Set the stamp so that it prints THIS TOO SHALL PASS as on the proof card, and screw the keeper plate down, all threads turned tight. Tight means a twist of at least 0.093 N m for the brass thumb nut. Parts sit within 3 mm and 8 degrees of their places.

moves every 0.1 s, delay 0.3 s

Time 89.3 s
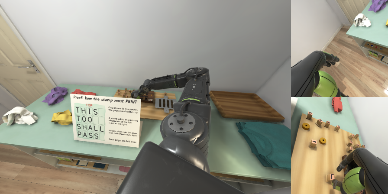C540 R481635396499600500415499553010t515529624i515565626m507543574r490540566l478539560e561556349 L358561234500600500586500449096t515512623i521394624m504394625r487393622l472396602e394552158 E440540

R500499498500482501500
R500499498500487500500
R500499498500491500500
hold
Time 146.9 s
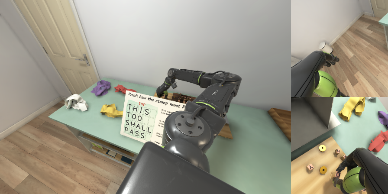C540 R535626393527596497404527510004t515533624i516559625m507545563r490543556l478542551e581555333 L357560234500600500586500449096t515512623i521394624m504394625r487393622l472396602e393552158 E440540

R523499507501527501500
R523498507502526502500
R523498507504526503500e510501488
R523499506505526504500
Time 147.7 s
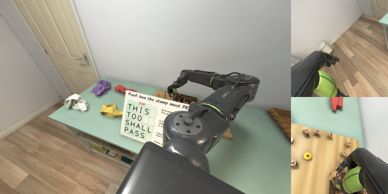C540 R556626401510598482445521581004t515533624i516559625m507545563r490543556l478542551e589551323 L357560234500600500586500449096t515512623i521394624m504394625r487393622l472396602e393552158 E440540

R521499505508525502500
R521499505507526501500
R521498506506526501500
R521499506506527500500e499493500
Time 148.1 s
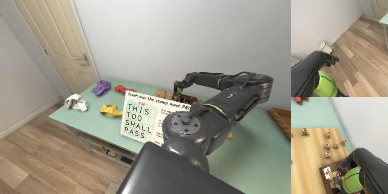C540 R564626404501599489475510596004t515533624i516559625m507545563r490543556l478542551e591548319 L357560234500600500586500449096t515512623i521394624m504394625r487393622l472396602e393552158 E440540

R520501506505526500500
R519504506504523500500
R515510505502518500500
R509514503501513500500
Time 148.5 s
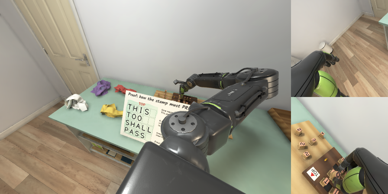C540 R574627407497600498515502599004t515533624i516559625m507545563r490543556l478542551e591544318 L357560235500600500586500449096t515512623i521394624m504394625r487393622l472396602e393552158 E440540

R504513500500507499500
R500510499
R500506499
R500501499
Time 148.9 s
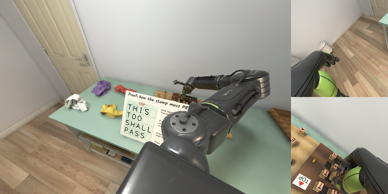C540 R579632409497600501538500592004t515533624i516559625m507545563r490543556l478542551e590546321 L357560235500600500586500449096t515512623i521394624m504394625r487393622l472396602e393552158 E440540

hold
hold
hold
hold
R500499500
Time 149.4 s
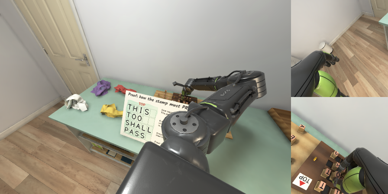C540 R579635409498600501539500592004t515533624i516559625m507545563r490543556l478542551e589547322 L357560234500600500586500449096t515512623i521394624m504394625r487393622l472396602e393552158 E440540

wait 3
R500499499
R500501498500502500500
R499502498
R499503499500501500500
R500504499
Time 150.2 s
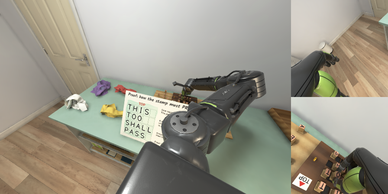C540 R579635409498600501539500592004t515533624i516559625m507545563r490543556l478542551e589548323 L357560234500600500586500449096t515512623i521394624m504394625r487393622l472396602e393552158 E440540

R500503499
R500503499
R500503499
R499502499
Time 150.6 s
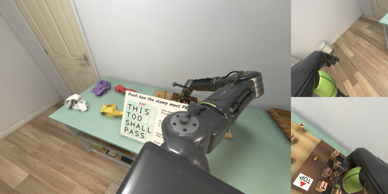C540 R579637409498600500541501591004t515533624i516559625m507545563r490543556l478542551e588548324 L357560234500600500586500449096t515512623i521394624m504394625r487393622l472396602e393552158 E440540

hold
hold
hold
Rt501506499i501494499
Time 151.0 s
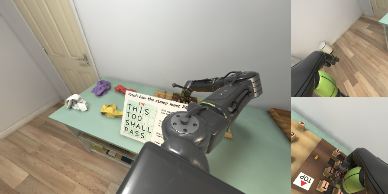C540 R579639409498600500541501591004t515533624i516559625m507545563r490543556l478542551e588549324 L357560234500600500586500449096t515512623i521394624m504394625r487393622l472396602e393552158 E440540

Rt501500500i500499500
Rt500498500i500502500
Rt500496500i500503500
hold
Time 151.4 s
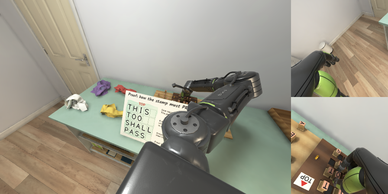C540 R579639409498600500541501591004t515533624i516560625m507545563r490543556l478542551e588549324 L357560234500600500586500449096t515512623i521394624m504394625r487393622l472396602e393552158 E440540

hold
Ri499502500m500500502r500499502l500499501
hold
hold
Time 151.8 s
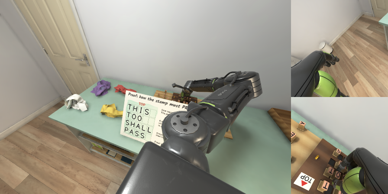C540 R579639409498600500541501591009t515529624i516563626m507545563r490543556l478542551e588549324 L357560234500600500586500449096t515512623i521394624m504394625r487393622l472396602e393552158 E440540

Rm500499501r500500501l500500501
R500499498
hold
R500498498m500500502r500500501l501500501
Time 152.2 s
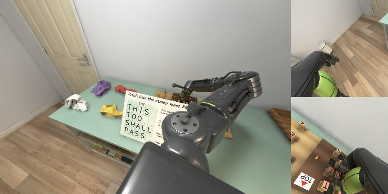C540 R579639409498600500541501591010t515529624i515564626m507545564r490542558l478541552e588549324 L357560234500600500586500449096t515512623i521394624m504394625r487393622l472396602e393552158 E440540

Rr500498503l501499504
R500494499m500498504r500498504l500500503
R500486499m500500506r500498504l500500503
R493482498500503500500r500499503l500500502
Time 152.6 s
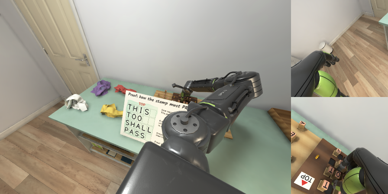C540 R579639409498600500541501591010t515529624i515565626m507544566r490542559l478541553e588549324 L357560234500600500586500449096t515512623i521394624m504394625r487393622l472396602e393552158 E440540

R482482495500507499500m499501504r500500502
R470487493499510497500r500500502l500500501
R461494491498513497500m500500502l500500501
R456499490498514497500r500500502
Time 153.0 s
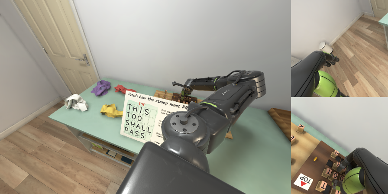C540 R578634408498600500542501591010t515529624i515565626m507543571r490540563l478540557e589547323 L357560234500600500586500449096t515512623i521394624m504394625r487393622l472396602e393552158 E440540

R456500490498514497500l501499502
R457499489498515497500
R457499488497515497500l501499501
R456499488497515497500
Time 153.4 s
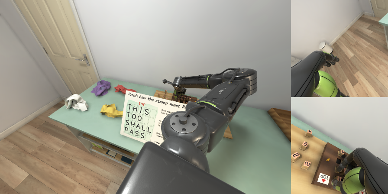C540 R562631405502600498558501581010t515529624i515565626m507543574r490540565l478540558e585548328 L357560235500600500586500449096t515512623i521394624m504394625r487393622l472396602e393552158 E440540

R457499489497515497500
R458499489496514498500
R457499489496514498500
R458499489497514498500
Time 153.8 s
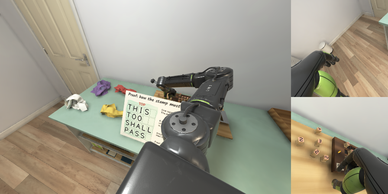C540 R543631400505600493575501566010t515529624i515565626m507543574r490540566l479539560e574551340 L357560235500600500586500449096t515512623i521394624m504394625r487393622l472396602e393552158 E440540

R460499489497514499500
R466501490497512499500
R474505492497509499500
R484508495498506500500
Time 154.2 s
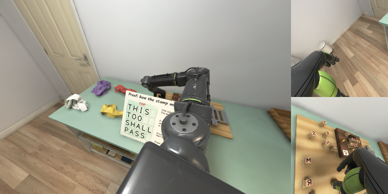C540 R525631395506599486588501548010t515529624i515565626m507543574r490540566l479539560e559556350 L358560234500600500586500449096t515512623i521394624m504394625r487393622l472396602e393552158 E440540

R494510497
R500508499
R501503499
hold
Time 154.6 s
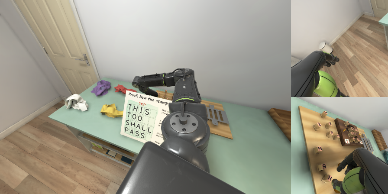C540 R513633392505598481594501534010t515529624i515565626m507543574r490540566l479539560e547560354 L358560234500600500586500449096t515512623i521394624m504394625r487393622l472396602e394552158 E440540

hold
R501502497t500498500i500502500
R502507495
R503510495501500500500
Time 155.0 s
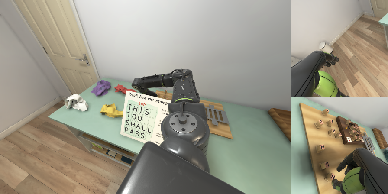C540 R513636392505598481594502534010t515529624i515565626m507543574r490540566l479539560e546560355 L358560234500600500586500449096t515512623i521394624m504394625r487393622l472396602e394552158 E440540

R502511497
R501509498
R500506499
R500503499
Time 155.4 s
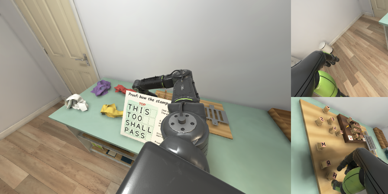C540 R513640391505598482594501534013t515527624i515567626m507543574r490540566l479539560e546561355 L358560234500600500586500449096t515512623i521394624m504394625r487393622l472396602e394552158 E440540

hold
hold
hold
Rt500505500i500493500
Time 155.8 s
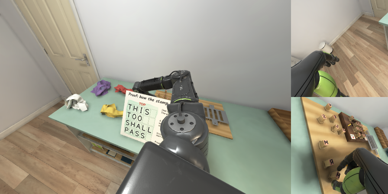C540 R513643391505598482594501534013t515527624i515567626m507543574r490540566l479539560e545562355 L358560234500600500586500449096t515512623i521394624m504394625r487393622l472396602e394552158 E440540

hold
Rt500505500i501493500
Rt500504500i501493499
Rt500501500i500497499
Rt501505499i501493498m500500499r500501499l500500499
Rt501510497i502490497m500500497r500500497l500500497
